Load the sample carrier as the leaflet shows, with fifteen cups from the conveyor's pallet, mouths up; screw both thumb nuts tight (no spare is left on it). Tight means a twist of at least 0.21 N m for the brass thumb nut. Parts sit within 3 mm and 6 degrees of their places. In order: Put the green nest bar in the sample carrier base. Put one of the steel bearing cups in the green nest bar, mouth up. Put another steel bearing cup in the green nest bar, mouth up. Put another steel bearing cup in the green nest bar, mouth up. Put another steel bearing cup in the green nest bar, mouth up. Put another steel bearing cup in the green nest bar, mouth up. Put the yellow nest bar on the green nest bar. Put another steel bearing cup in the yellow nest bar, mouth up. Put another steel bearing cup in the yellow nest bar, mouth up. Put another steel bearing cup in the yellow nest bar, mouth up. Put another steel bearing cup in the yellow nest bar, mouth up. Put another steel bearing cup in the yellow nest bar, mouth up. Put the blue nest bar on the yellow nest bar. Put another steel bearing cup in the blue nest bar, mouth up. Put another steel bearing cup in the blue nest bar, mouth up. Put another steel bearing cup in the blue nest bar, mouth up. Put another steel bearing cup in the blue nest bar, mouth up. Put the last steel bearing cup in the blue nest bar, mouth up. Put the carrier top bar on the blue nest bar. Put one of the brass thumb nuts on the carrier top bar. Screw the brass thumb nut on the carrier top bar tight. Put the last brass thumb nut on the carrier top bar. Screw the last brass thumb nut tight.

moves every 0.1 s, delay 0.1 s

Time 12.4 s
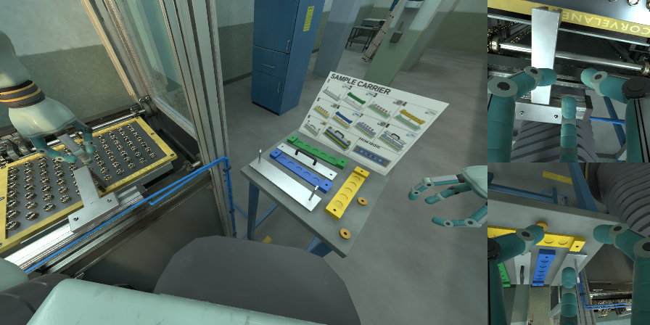C547 R618593299465593507420474445060t500462646i533519646m467519646e644554227 L392571323500600500512500599031t500524647i521488646m479488646e359539267 E508547

R480514543509466497500e491504552
R481511543509466495500e489498552
R482506541509467493500e488491550
R485502540508468491500e486485549
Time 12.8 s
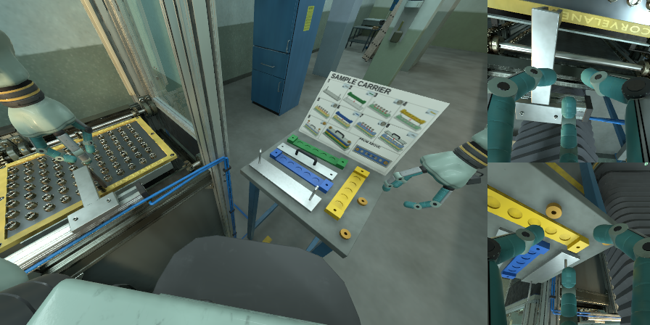C547 R612598313465594502447482417060t500462646i533519646m467519646e642557243 L392571323500600500512500599031t500524647i521488646m479488646e359539267 E508547

R488497537507469489500e485479546
R491493535507471488500e484477543
R495490531506473488500e483475538 Le500498500
R498488528505476488500e484474532
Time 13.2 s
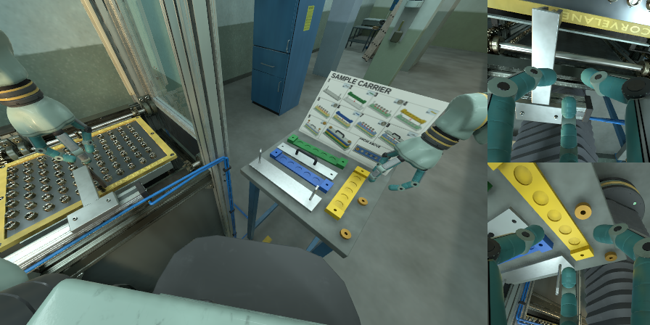C547 R607599326475597499478493403060t500462646i533519646m467519646e637551258 L392571323500600500512500599031t500524647i521488646m479488646e359539266 E508547

R501486525504478488500e484472528
R502484522503481488500e484473525
R504484518503483489500e486476520
R504485514502486490500e487480518
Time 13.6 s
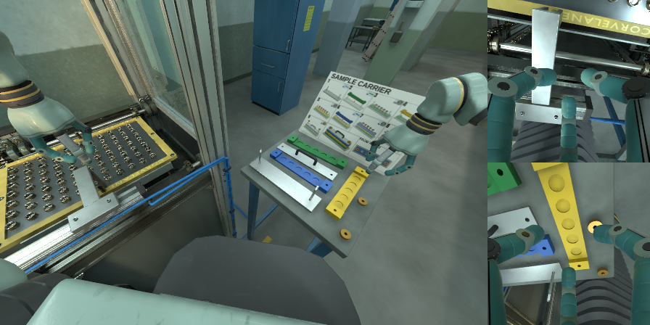C547 R608595335488599499503499400060t500462646i533519646m467519646e633542267 L392571322500600500512500599031t500524647i521488646m479488646e359539266 E508547

R505487511502489492500e490483512
R504490508501492494500
R503493505501495496500
hold
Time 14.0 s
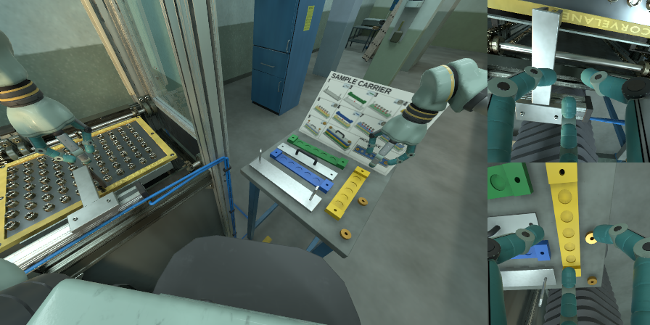C547 R609591339498600500517500401060t500462646i533519646m467519646e629536271 L392571322500600500512500599031t500524647i521488646m479488646e359539266 E508547

R501497500
hold
hold
hold
R500499501501497500500
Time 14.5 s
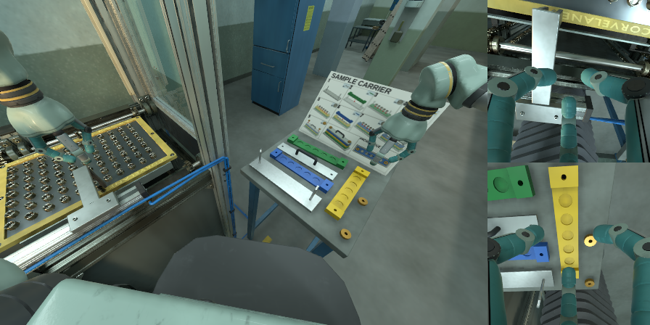C547 R610590340500600500519500402060t500462646i533519646m467519646e629535272 L392571322500600500512500599031t500524647i521488646m479488646e359539266 E508547

R500500505502493501500
R499501512503485502500
R499503519504479503500
R499505524505474503500
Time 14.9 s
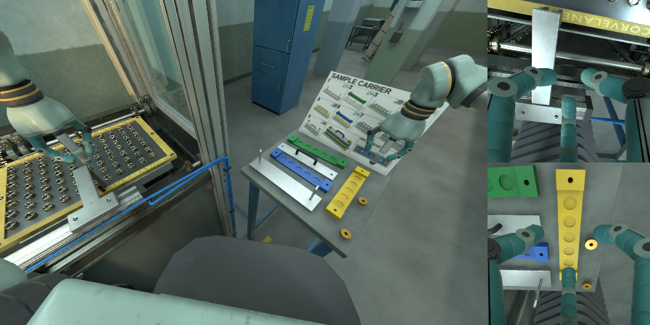C547 R610590343499600502529502404060t500462646i533519646m467519646e628535273 L392571322500600500512500599031t500524647i521488646m479488646e359539266 E508547

R499508527506471503500
R498514530507469503500
R498522531507470503500
R498536529506475503500
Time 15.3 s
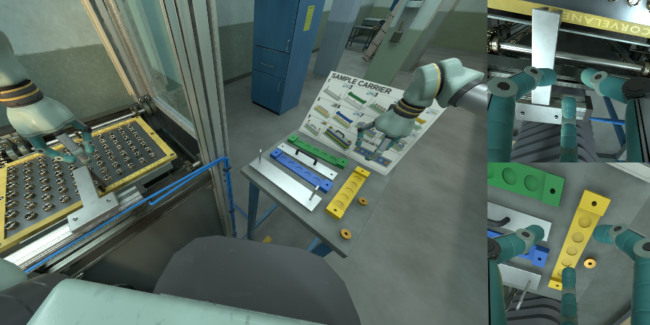C547 R609594352494600507558509419060t500462646i533519646m467519646e625537278 L392571322500600500512500599031t500524647i521488646m479488646e359539266 E508547

R499547525504482502500
R499546518
R500537511
R500521505501498500500
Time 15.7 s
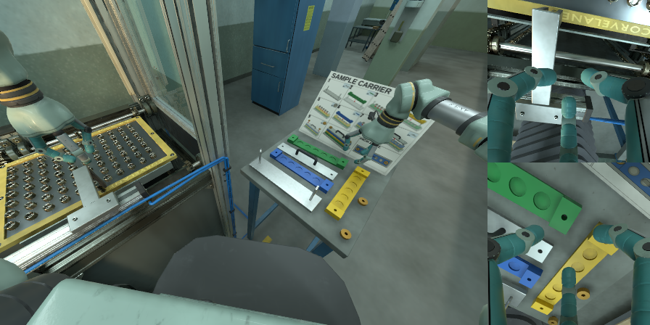C547 R608608360490599509572513432060t500462646i533519646m467519646e620544284 L392571322500600500512500599031t500524647i521488646m479488646e359539266 E508547

hold
hold
hold
hold
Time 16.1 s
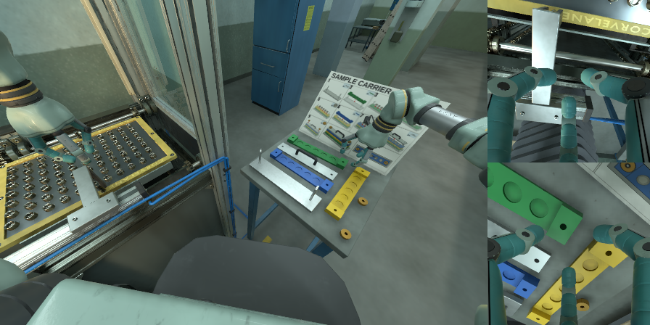C547 R608612362490599509573514433060t500462646i533519646m467519646e619548286 L392571322500600500512500599031t500524647i521488646m479488646e359539266 E508547

Rt500491500i492495500m508495500
Ri492495501m508495501
Ri492495500m508495500
Ri493496500m507496500
hold
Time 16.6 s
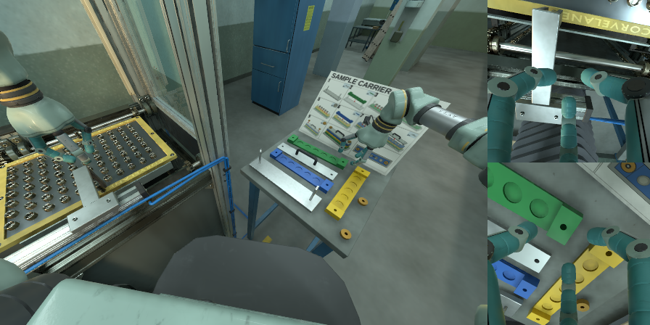C547 R608612362490599509573514433055t500454646i526515647m474515647e619548286 L392571322500600500512500599031t500524647i521488646m479488646e359539266 E508547

hold
hold
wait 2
R501503499
R501507499
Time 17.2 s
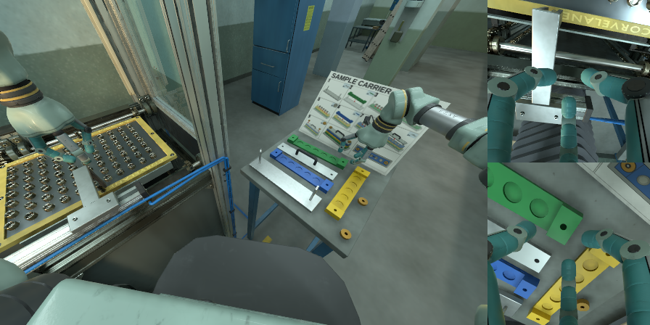C547 R608612362490599509573514433048t500453646i521512647m479512647e619548286 L392571322500600500512500599031t500524647i521488646m479488646e359539266 E508547

R501514500
R501520500501500500500
R501524500
R501525499
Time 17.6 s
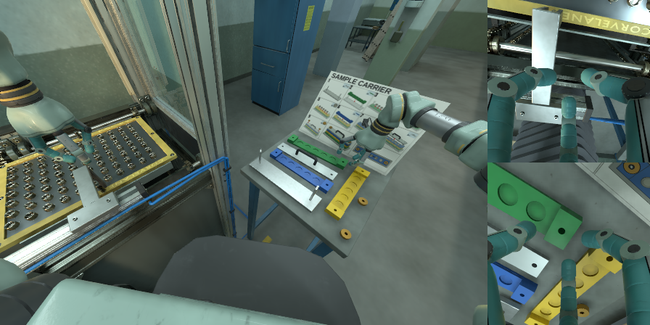C547 R608616362490599509573514433048t500453646i521512647m479512647e619550286 L392571322500600500512500599031t500524647i521488646m479488646e359539266 E508547

R500521499
R500515498
R500508499
hold
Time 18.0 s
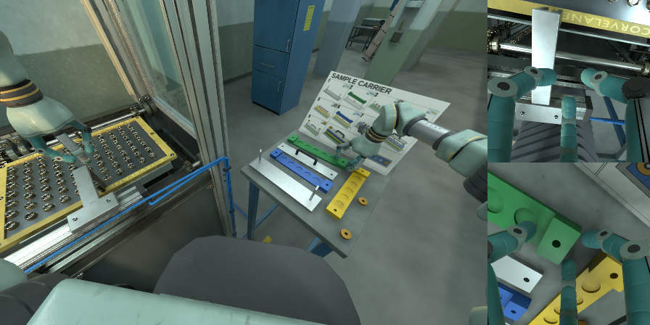C547 R608623362490599510573514433048t500453646i521512647m479512647e618554286 L392571322500600500512500599031t500524647i521488646m479488646e359539266 E508547

R500500499
hold
hold
Rt500514501i493496500
Rt500508504i487492494
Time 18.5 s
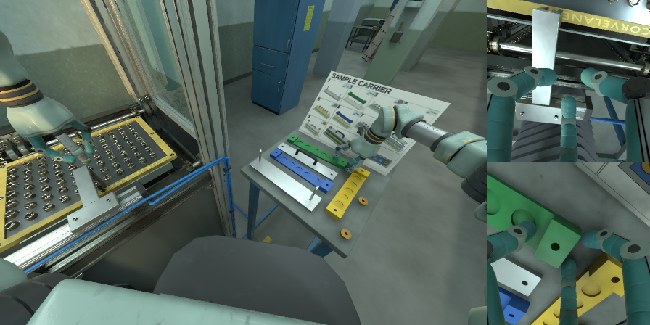C547 R608624362490599510573514433048t500454646i521512647m479512647e618555286 L392571322500600500512500599031t500524647i521488646m479488646e359539266 E508547

Rt500518498i487492493m507496500
Rt500513497i487493493m508495499
Rt500514500i488492492
Rt500512500i490490492
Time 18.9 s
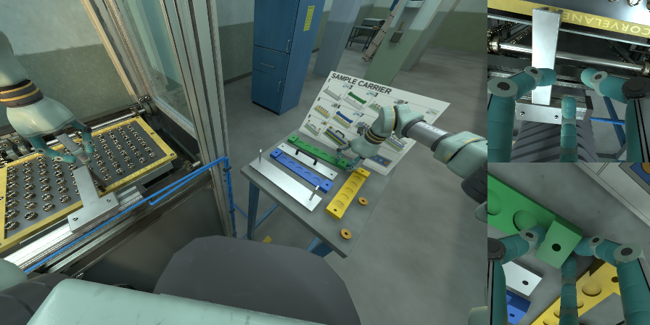C547 R608624362490599510573514433029t500465647i510509643m484510647e618555286 L392571322500600500512500599031t500524647i521488646m479488646e359539266 E508547

Ri493489493m502497499
R501502498i497489495m501497500
Rt500512498i498489496m499497500
Ri499490497
Ri500490497m498498500
hold
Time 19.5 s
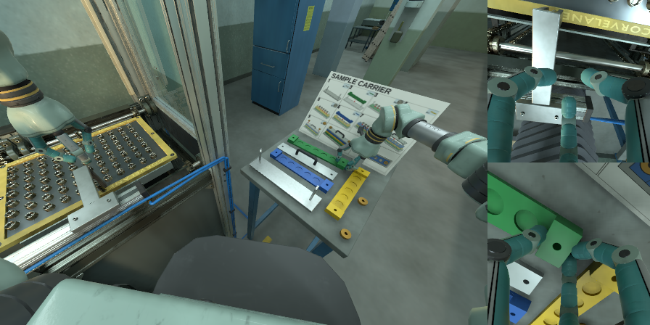C547 R608623362489599511573515433027t500466650i506509641m484510647e619555286 L392571323500600500512500599031t500524647i521488646m479488646e360539266 E508547

hold
R501496498
R501488498
R501478498
R500469499
R500468498
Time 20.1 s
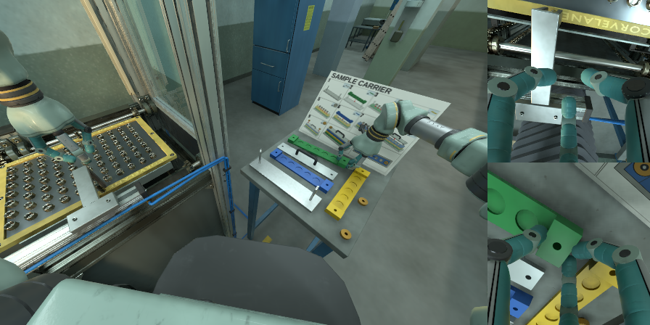C547 R608620362490599510573514433027t500466650i506509641m484510647e619553286 L392571322500600500512500599031t500524647i521488646m479488646e359539266 E508547

R500472498
R500481499i501491498m499499500
Ri502491499
Rm500499500
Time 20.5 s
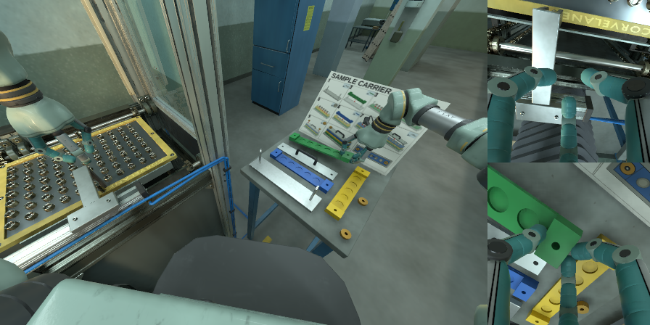C547 R608612362490599509573513433027t500465651i506508640m483509647e619548286 L392571322500600500512500599031t500524647i521488646m479488646e359539266 E508547

R500497499501500501500
hold
hold
R496494494501500502500
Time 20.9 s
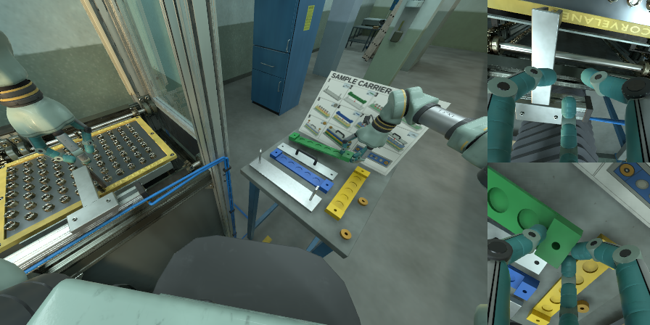C547 R608612362490599509573514433027t500465651i506508640m483510647e619548286 L392571322500600500512500599031t500524647i521488646m479488646e359539266 E508547

R491489488502500502500
R481479479503501502500
R472470470504501502500
R463462462504502503500
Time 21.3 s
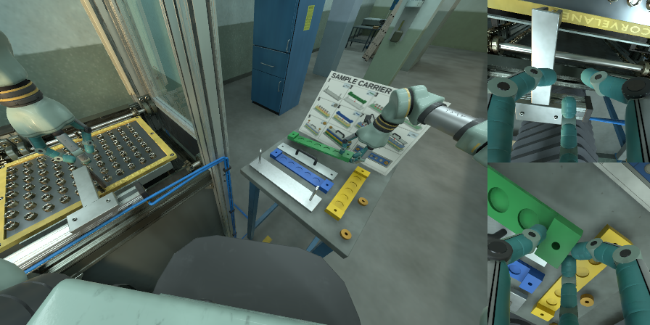C547 R605608358489599511572515433027t500465651i506508640m483510647e622546283 L392571322500600500512500599031t500524647i521488646m479488646e359539266 E508547

R457458456504502503500
R453460452504502504500
R450466449504501503500
R447476446504501503500
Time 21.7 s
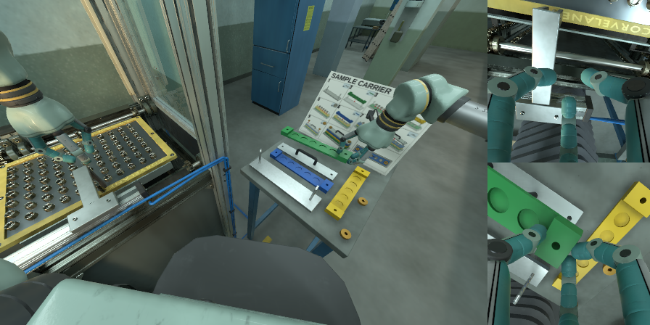C547 R591596345487598516571520432027t500465651i506508640m484510647e629542274 L392571322500600500512500599031t500524647i521488646m479488646e359539266 E508547

R445486445504501503500
R445493445504501503500
R448497448503501503500
R456499455502501503500
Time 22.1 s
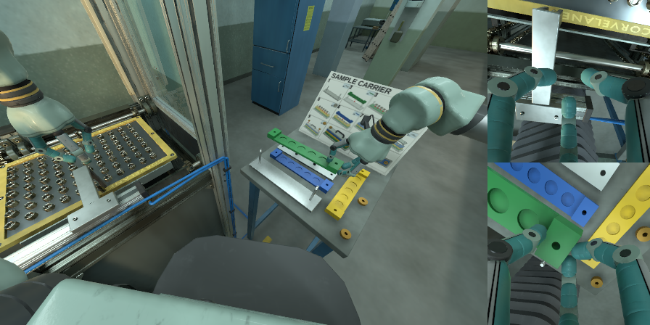C547 R573591329486597521569525432027t500465651i506508640m484510647e632540268 L392571322500600500512500599031t500524647i521488646m479488646e359539266 E508547

R466501465
R478503477501501502500
R488505487
R495507494500500501500
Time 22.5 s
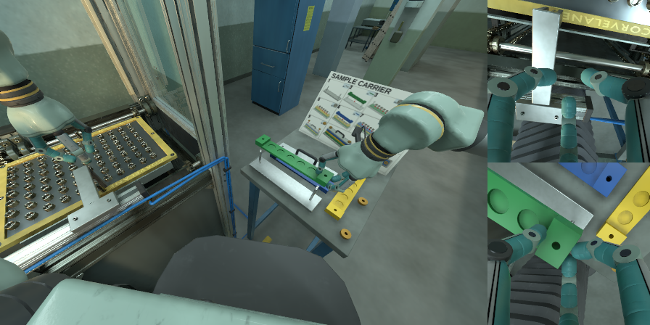C547 R562592318484596522568527432027t500465651i506508640m484510647e632541269 L392571323500600500512500599031t500524647i521488646m479488646e360539266 E508547

R498507497
R500505498
hold
R501500499
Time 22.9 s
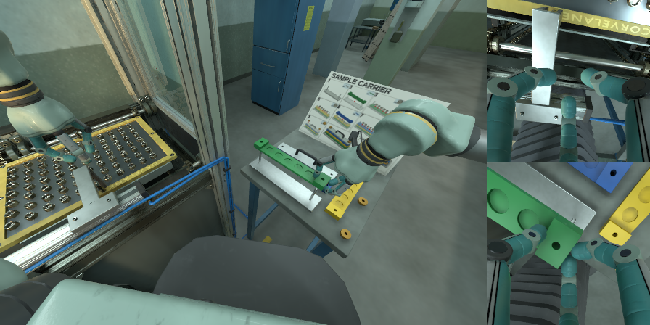C547 R561595317484596521568526432027t500465651i506508640m484510647e631543270 L392571323500600500512500599031t500524647i521488646m479488646e359539266 E508547

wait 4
R501498499501500500500
hold
R501498499
hold
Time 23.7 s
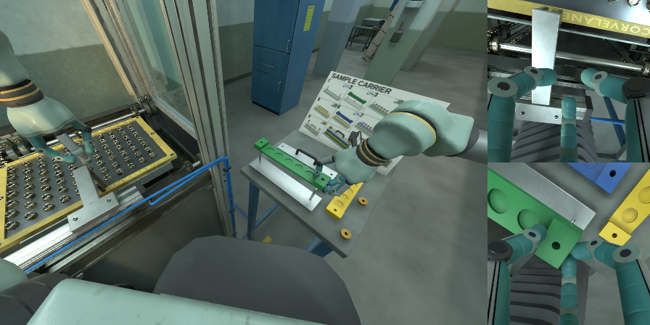C547 R561595317485596521568526432027t500465651i506508640m484510647e631543270 L392571323500600500512500599031t500524647i521488646m479488646e359539266 E508547

hold
R500501499
R499504499500501500500
R499506499
R499506499
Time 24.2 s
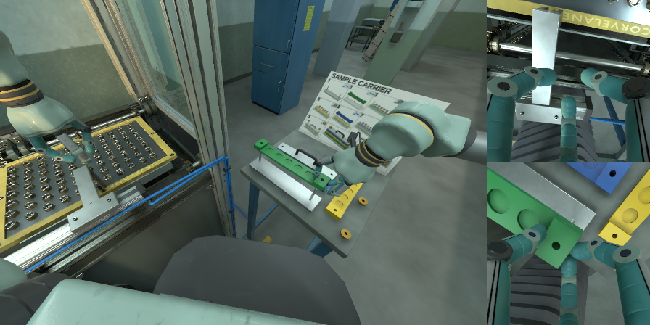C547 R561596318485597521568526432027t500465651i506508640m484510647e631543270 L392571323500600500512500599031t500524647i521488646m479488646e359539266 E508547

R499504499
R500503499
R500502498
R500501498
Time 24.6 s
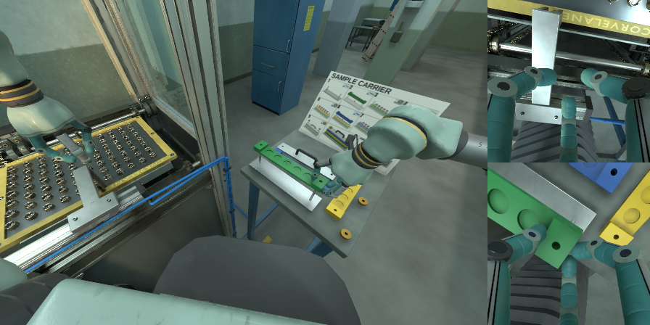C547 R561598318486597521568525431027t500465651i506508640m484510647e631544271 L392571323500600500512500599031t500524647i521488646m479488646e359539266 E508547

R501501498
R502501498
R502501499
R502501500
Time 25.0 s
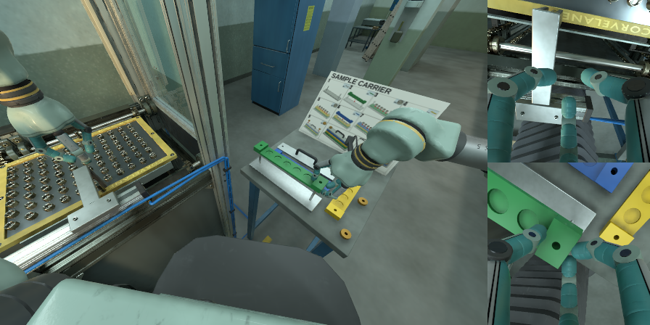C547 R561599317485597521568525431027t500465651i506508640m484510647e631545271 L392571323500600500512500599031t500524647i521488646m479488646e359539266 E508547

R501501500
R500501500500501500500
R499501499
R498500499
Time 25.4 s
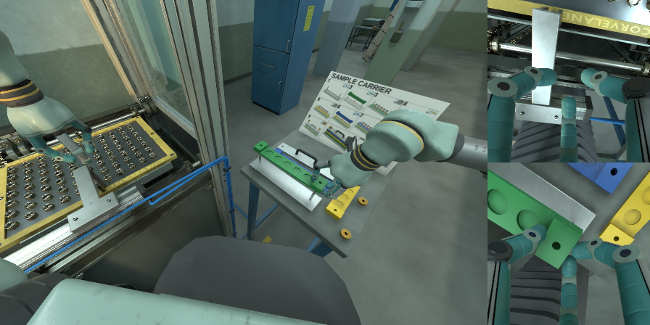C547 R561599318486597521568525431027t500465651i506509640m484510647e631545271 L392571323500600500512500599031t500524647i521488646m479488646e359539266 E508547

R499500498501501501500
R500499497
R501499497
R502499498500499500500
